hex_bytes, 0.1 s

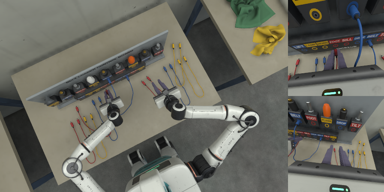R 71 1045 194, -32 71 63, 89 0 46, 25. L -228 1194 162, -32 71 63, 89 0 45, 12. Base. Camera 1284, 0 99 12, 100 0 0

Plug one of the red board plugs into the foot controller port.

800800800800800800CD082A800828800800800FF3800800800
